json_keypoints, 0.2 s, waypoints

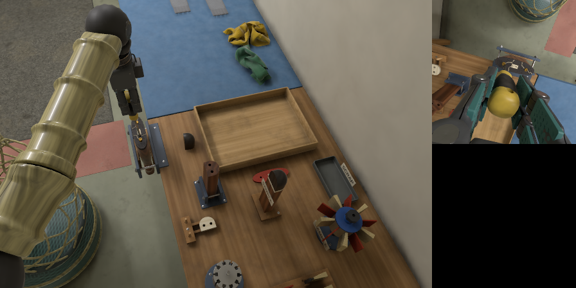R 626 20 317, 1 0 -100, -27 96 0, 31. Base. Camera 808 -522 983, 5 53 -85, 100 -2 5
{"arm": {"points": [625.3, 20.6, 437.2, 632.9, -4.0, 317.2, 619.1, 44.9, 317.1]}, "base": [0.0, 0.0, 0.000]}

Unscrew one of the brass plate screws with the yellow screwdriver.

{"arm": {"points": [625.8, 20.5, 436.8, 624.5, 10.0, 316.9, 628.0, 30.2, 316.8]}}
